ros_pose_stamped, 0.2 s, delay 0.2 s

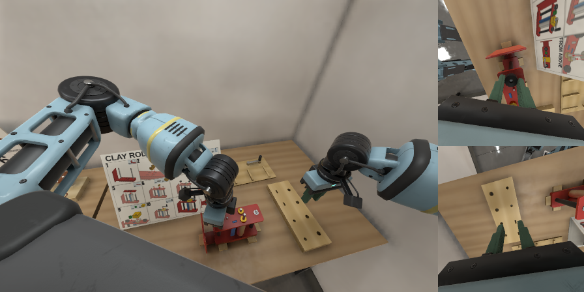R 464 -179 181, 0 1 -100, -51 86 1, 28. L 319 87 161, 1 0 -100, 100 7 1, 26. Base. Camera 134 26 618, 72 24 -65, 31 -95 0
right_pose: {position: {x: 0.4637, y: -0.1789, z: 0.1806}, orientation: {x: -0.263, y: 0.965, z: 0.004, w: 0.004}}
right_gripper: {position: 0.0284}
left_pose: {position: {x: 0.3186, y: 0.0870, z: 0.1612}, orientation: {x: 0.683, y: 0.730, z: 0.003, w: 0.005}}
left_gripper: {position: 0.0263}
base: {forward: 0.0000, left: 0.0000, turn_left: 0.000}

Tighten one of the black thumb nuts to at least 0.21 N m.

right_pose: {position: {x: 0.4635, y: -0.1787, z: 0.1810}, orientation: {x: -0.263, y: 0.965, z: 0.004, w: 0.004}}
left_pose: {position: {x: 0.3172, y: 0.0876, z: 0.1602}, orientation: {x: 0.683, y: 0.730, z: 0.007, w: 0.007}}
left_gripper: {position: 0.0363}
